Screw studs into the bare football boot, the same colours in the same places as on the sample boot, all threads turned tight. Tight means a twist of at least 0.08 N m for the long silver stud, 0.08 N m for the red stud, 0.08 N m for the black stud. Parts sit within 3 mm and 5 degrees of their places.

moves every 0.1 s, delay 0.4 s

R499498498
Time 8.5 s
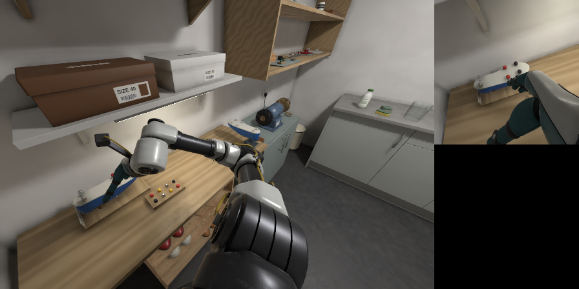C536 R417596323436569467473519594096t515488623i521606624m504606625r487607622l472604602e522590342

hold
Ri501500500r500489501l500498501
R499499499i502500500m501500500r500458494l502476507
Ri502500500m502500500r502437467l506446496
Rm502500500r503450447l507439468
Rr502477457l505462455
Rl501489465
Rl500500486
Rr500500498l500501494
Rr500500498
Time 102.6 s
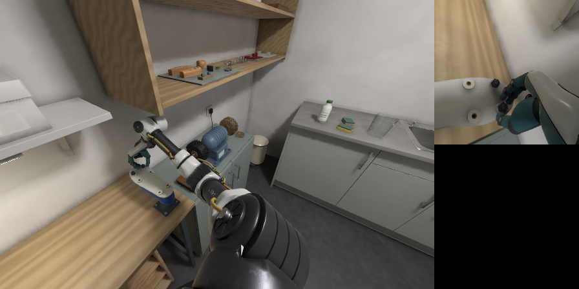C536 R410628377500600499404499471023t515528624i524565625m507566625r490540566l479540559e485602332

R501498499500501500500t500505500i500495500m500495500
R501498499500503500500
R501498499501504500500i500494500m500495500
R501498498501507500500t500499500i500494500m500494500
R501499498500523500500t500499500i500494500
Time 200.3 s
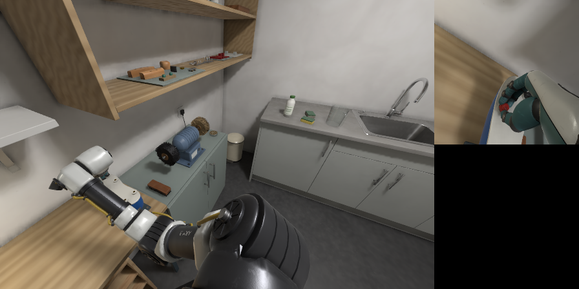C536 R380628345498600500423499564007t508536623i524555624m505560625r490540559l479540554e458617291

R503498501500533499500t520518493i499499499m500484492r499501499l500501499
R502497499500533500500t519517494i498494498m500486494l500501499
R500497497500530500500i497492497m500490495r500502499
R498497498500520500500i496490497m500497499
R496497497500508500500t507517494i498489497m500498500
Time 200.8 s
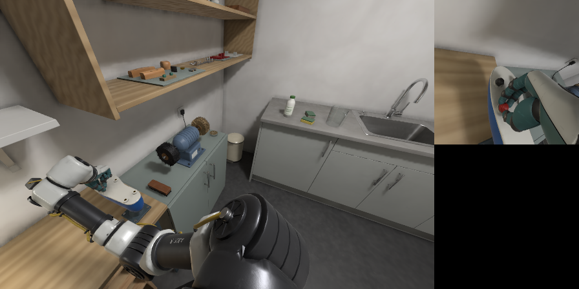C536 R381629346499600501469499595005t508537623i524557624m505557624r490541557l478541552e451613284

hold
Rt507517494i499488496m500496499
Rt508518494i498488496
Rt508515495i498490496m500498499r500500501l500500501
Rt507505498i498497498m500505501r500500503l500500503
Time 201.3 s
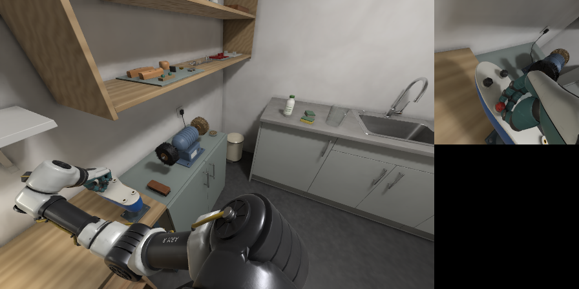C536 R381628345500600501498499600001t509539622i524559626m505550622r490543556l478542551e446609283

Rt507494501i500504499m501512502r500498507l501498506
Rt506490502i500506500m501514503r500497508l501498507
Rt508489502i500506500r500498506
Rt508492502r500499503l500499503
Rt502498500i500501500r500500502
Rt499501500
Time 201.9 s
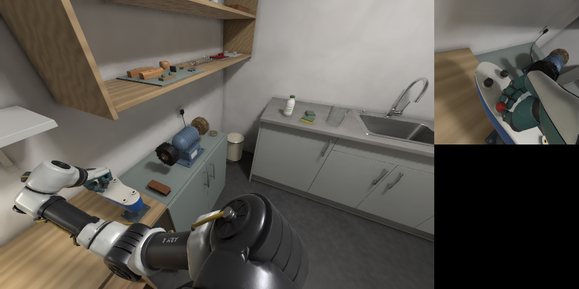C536 R380628345500600501498499600013t510533623i524562625m506561624r490541562l479540557e446608283

hold
hold
hold
hold
R500486499
